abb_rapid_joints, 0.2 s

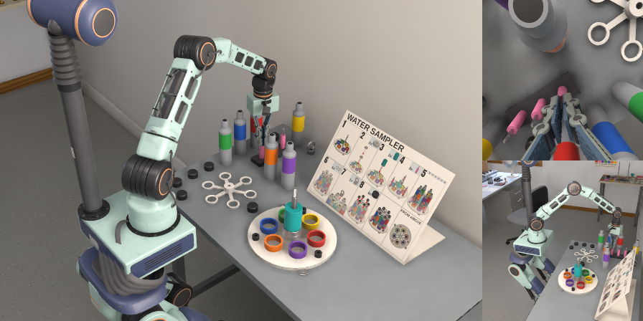R joints -27 44 -14 81 12 56 118, 582 175 93, 0 0 -100, -95 31 0, 4. Torso joints 293. Base. Camera -561 -1100 1264, 51 62 -59, 77 -64 0
MoveAbsJ [-26.9,44.3,-14.4,81.5,12.0,55.8,117.6], vmax, fine, tool0;
g_MoveTo 4.5;
Set_torso [293.2];
Set_base [0.0,0.0,0.0];

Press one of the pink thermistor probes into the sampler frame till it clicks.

MoveAbsJ [-27.2,42.1,-14.9,80.6,11.5,58.8,117.9], vmax, fine, tool0;
g_MoveTo 0.0;
Set_base [0.0,-0.1,0.0];
